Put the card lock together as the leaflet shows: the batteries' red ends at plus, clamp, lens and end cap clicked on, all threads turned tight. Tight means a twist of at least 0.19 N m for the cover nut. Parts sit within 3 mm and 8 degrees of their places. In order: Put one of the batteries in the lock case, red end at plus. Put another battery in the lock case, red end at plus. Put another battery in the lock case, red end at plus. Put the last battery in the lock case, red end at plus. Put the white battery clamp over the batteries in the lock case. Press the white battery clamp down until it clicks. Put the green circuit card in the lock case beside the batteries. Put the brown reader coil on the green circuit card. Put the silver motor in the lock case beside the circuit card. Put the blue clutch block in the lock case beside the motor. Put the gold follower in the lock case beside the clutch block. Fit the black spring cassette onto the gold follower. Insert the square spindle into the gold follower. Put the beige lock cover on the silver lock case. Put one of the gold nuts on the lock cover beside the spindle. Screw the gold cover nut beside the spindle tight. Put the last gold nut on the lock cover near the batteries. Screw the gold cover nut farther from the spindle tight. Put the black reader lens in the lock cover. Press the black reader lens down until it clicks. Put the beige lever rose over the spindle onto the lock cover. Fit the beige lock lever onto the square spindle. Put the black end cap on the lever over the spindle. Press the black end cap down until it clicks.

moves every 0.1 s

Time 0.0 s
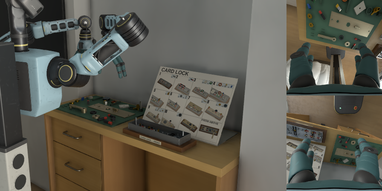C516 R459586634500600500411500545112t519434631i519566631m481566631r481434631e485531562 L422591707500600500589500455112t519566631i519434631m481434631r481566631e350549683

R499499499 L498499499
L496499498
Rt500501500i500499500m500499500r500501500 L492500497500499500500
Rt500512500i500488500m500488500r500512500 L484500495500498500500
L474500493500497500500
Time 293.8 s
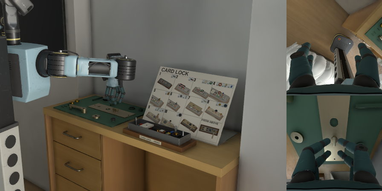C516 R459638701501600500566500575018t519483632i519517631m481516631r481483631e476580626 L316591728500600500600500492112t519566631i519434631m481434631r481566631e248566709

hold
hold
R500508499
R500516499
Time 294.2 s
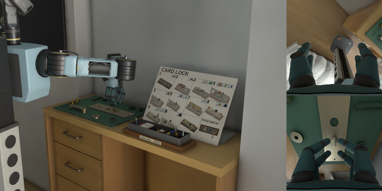C516 R459639700501600500566500575018t519483632i519517631m481516631r481483631e476580626 L316591728500600500600500492112t519566631i519434631m481434631r481566631e248566709

R500522499500500501500
R500521499
R500517499
R500513499
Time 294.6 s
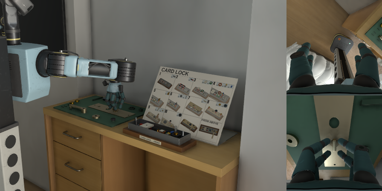C516 R459646700500600499566501575018t519483632i519517631m481516631r481483631e476582626 L316591728500600500600500492112t519566631i519434631m481434631r481566631e248566709

R500509499
R500505499
hold
hold
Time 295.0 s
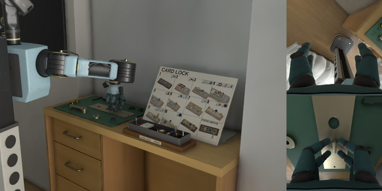C516 R459648700500600500566500575018t519483632i519517631m481516631r481483631e476583626 L316591728500600500600500492112t519566631i519434631m481434631r481566631e248566709

Rt500506500i500495500m500495500r500505500
hold
Rt500506499m500495500r500505500
Rt500506499i500495500m500495500r500505500
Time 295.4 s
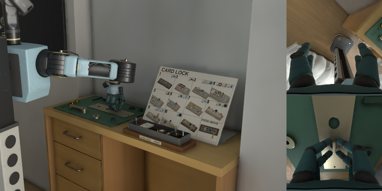C516 R459648700500600500566500575008t519489631i519512631m481512631r481488631e476583626 L316591728500600500600500492112t519566631i519434631m481434631r481566631e248566709

R500500499t500501500i500495500m500497500r500505500
Ri500500499m500500499r500503500e500497502
Rt500511495i500485493m500484493r500515493
Rt500521488i500471482m500470482r500529482
Rt500527482i500461472m500461471r500537471
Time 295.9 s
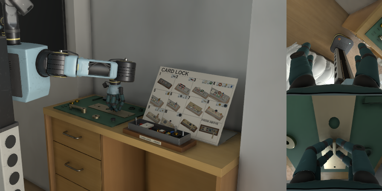C516 R459648700500600500566501575005t519490631i519511631m481511631r481491631e476582626 L316591728500600500600500492112t519566631i519434631m481434631r481566631e248566709

Ri500463473m500462473r500536473
Rt500525485i500463473m500463473
hold
hold
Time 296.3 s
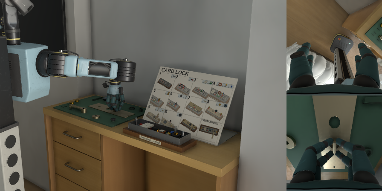C516 R459648700500600500566500575003t519491630i519510630m481509630r481492630e476582626 L316591728500600500600500492112t519566631i519434631m481434631r481566631e248566709

R499497499
R499494499
R500490499
R500487499t498522487i500466476m500471479r500527480
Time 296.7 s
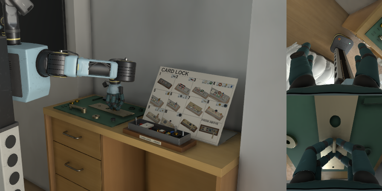C516 R459647700500600500566500575003t520491630i519511630m481506629r481496628e476582626 L316591728500600500600500492112t519566631i519434631m481434631r481566631e248566709

R500485499t498521488i500467478m500472480r500526481
R500484499t498517491i500472483m500477485r500521486
R499485499i501472483
R499489500t499520489i501468480m500474482r500525483
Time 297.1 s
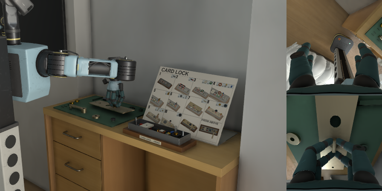C516 R459642700500600500566500575004t519491630i519511631m481506629r481496628e476580626 L316591728500600500600500492112t519566631i519434631m481434631r481566631e248566709

Rt499522487i501465476m500471479r500528480
Rt499525485i501463472m500468475r500531476
R500498499i501463472
Ri501463472
R500498499501500500500i501463472
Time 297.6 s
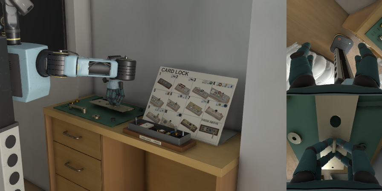C516 R459641700500600500566501575003t520491630i519511630m481505629r481496628e476580626 L316591728500600500600500492112t519566631i519434631m481434631r481566631e248566709

hold
R499499499
hold
R499491497500502500500
R499475495500504500500i501463472
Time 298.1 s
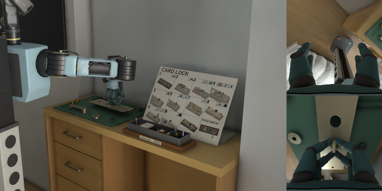C516 R459640700500600500567500575003t520491630i519511630m481505629r481496628e476580626 L316591728500600500600500492112t519566631i519434631m481434631r481566631e248566709

R499457485501511500500i501462472
R497443472501522501500i501462472
R497441455501535501500i501462472
R498445443500546501500i501462472
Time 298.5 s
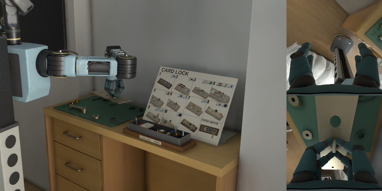C516 R459625693500600501580499559003t520491630i519510630m481505629r481496628e477575618 L316591728500600500600500492112t519566631i519434631m481434631r481566631e248566709

R501454435500554500500i502462472
R504463433500557500500i502462472
R507472433500559501500t498524486i502462472
R511478434500559501500i502462472
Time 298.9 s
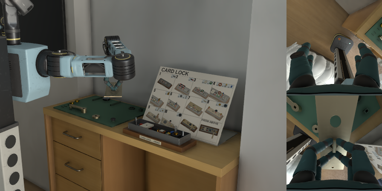C516 R460612672501600503600499502003t519491630i519510630m481505629r481496628e475571597 L316591728500600500600500492112t519566631i519434631m481434631r481566631e248566709

R515483436499559501500i502462472
R520488437499559500500i502463472e472502442
R523491438499559500500i502463472
R526495439500559500500i502463472
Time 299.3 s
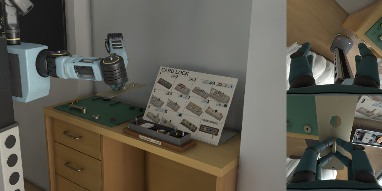C516 R466607652502600502580499440003t519491630i519510630m481505629r481496628e466571577 L316591728500600500600500492112t519566631i519434631m481434631r481566631e248566710

R527499438499559500500i502463472
R527502438499559500500i502462472e455494456
R529506439499559499500i502462472e453485460
R531509441499558499500t499524486i502462472
